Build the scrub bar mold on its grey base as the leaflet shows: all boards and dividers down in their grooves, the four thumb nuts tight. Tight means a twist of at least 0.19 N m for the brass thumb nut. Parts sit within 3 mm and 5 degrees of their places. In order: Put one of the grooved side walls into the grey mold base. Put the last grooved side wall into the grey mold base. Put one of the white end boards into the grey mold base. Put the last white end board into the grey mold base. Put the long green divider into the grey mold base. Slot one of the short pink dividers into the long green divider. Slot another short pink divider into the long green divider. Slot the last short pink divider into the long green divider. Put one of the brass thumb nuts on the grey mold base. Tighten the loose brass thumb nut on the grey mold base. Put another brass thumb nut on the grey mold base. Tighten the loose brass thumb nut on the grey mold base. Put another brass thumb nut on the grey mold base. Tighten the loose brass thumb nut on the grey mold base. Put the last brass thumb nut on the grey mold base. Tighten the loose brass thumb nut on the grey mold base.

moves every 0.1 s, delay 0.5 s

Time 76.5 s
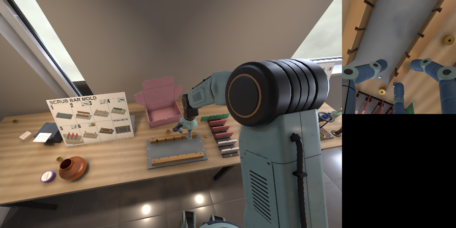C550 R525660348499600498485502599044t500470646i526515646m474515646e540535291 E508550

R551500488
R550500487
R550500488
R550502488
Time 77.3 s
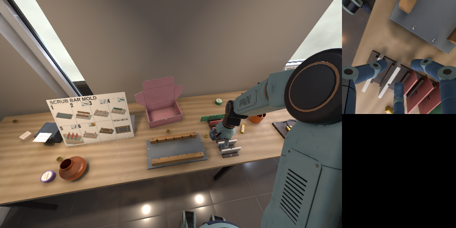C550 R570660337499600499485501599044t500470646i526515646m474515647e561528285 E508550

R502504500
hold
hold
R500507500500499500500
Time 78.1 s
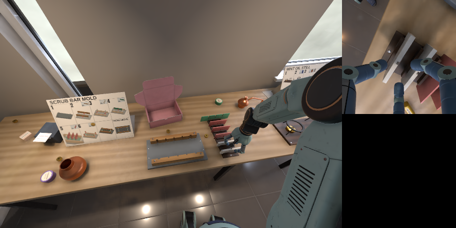C550 R589666333500600500485500599044t500470646i526515646m474515647e571531286 E508550

R500516500
R500509500
hold
hold
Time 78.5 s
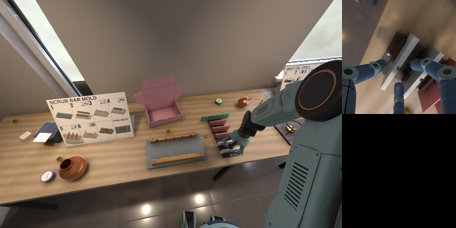C550 R589673332500600500484500599044t500470646i526515646m474515647e572535289 E508550

Rt500505500i495498500m506497500
Rt500511500i490495500m511494500
Rt500511500i490495500m511494499
Rt500511500i490494500m511493499
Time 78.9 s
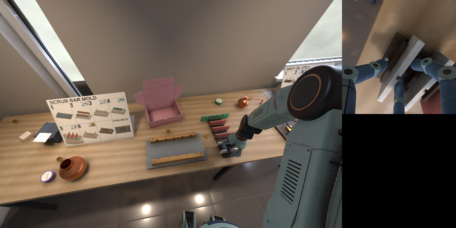C550 R589678332500600500484500599044t500470646i526515646m474515647e574539293 E508550

Rt500511500i490494500m505497500
Rt500504500i496497500m504498500
Rt500499500i495497500m499500500
Rt500504498i496497498m504497498
Rt500508496i493495495m508494495
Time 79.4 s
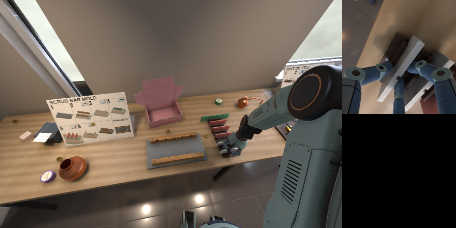C550 R589678332500600500484500599023t500481646i518510647m484509647e574539293 E508550

Rt500509496i493495494m509495495
Ri494495496m507495497
R500498501i496495498m504495498
R500489501i497495498m502495498
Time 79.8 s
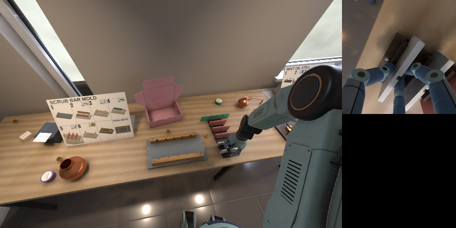C550 R589678332500600500484500599014t500484647i512508647m487508647e574539293 E508550

R500478500500498500500
R500465499500490500500
R498458500500481500500i498494498
R491463501500475500500
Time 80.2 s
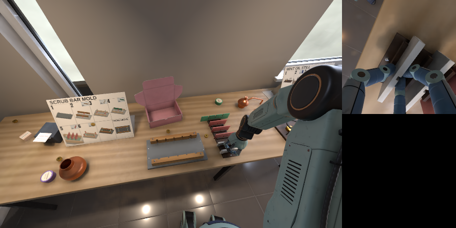C550 R589678332500600500484500599008t500485647i508507645m492507645e574539293 E508550

R482473502500471500500
R469482504500471500500
R458489505499472501500i496496497m504496497
R452494506499473501500
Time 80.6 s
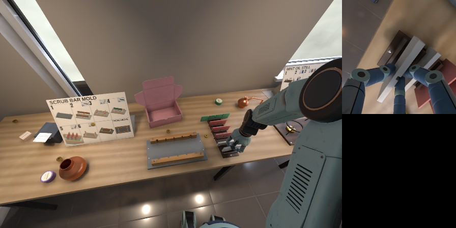C550 R589666332500600500473500596008t500485647i508507645m492507645e572533288 E508550

R451498506500474501500
R449500506500473501500
R449500506500472501500
R450501506500472501500
